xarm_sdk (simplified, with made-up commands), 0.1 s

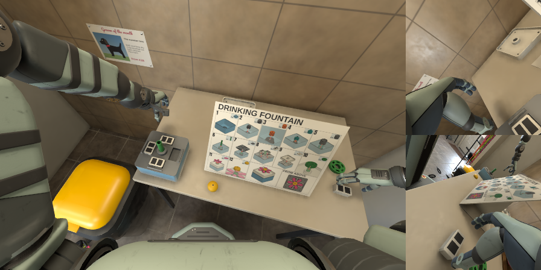R 310 -542 69, 1 1 -100, 36 93 1, 72, tips 13 -3 105, 20 81 105, 5 81 105, -8 34 55. L 547 149 203, 1 0 -100, -98 20 -1, 64, tips 13 -1 105, 20 -78 105, 5 -77 105, -8 -34 56. Base. Head 0 57. Camera 124 -4 700, 54 0 -84, 0 -100 0
right.set_servo_cartesian([309.5, -541.9, 69.3, 179.4, 0.5, 159.1])
right.set_gripper_position(755)
right.move_thumb(12.6, -2.8, 104.7)
right.move_index(19.8, 81.4, 105.0)
right.move_middle(5.1, 81.5, 105.3)
right.move_ring(-8.4, 33.6, 55.4)
left.set_servo_cartesian([547.4, 149.4, 203.3, -179.3, 0.2, -101.6])
left.set_gripper_position(671)
left.move_thumb(12.5, -1.2, 104.7)
left.move_index(20.2, -77.6, 105.2)
left.move_middle(5.5, -77.2, 105.2)
left.move_ring(-8.2, -33.6, 55.6)
base.move(0.0, 0.0, 0.0)
head.move(0.0, 57.2)

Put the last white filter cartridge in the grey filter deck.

right.set_servo_cartesian([309.2, -543.0, 67.1, 179.5, 0.7, 159.6])
right.set_gripper_position(756)
right.move_thumb(12.8, -2.8, 104.3)
right.move_middle(5.1, 81.7, 105.3)
right.move_ring(-8.4, 33.6, 55.1)
left.set_servo_cartesian([547.6, 149.8, 203.0, -179.4, 0.2, -101.6])
left.set_gripper_position(669)
left.move_thumb(12.6, -1.7, 104.6)
left.move_index(20.2, -78.1, 105.2)
left.move_middle(5.5, -77.0, 105.1)
left.move_ring(-8.2, -33.7, 55.4)
base.move(0.0, 0.1, 0.0)
head.move(-0.2, 57.1)
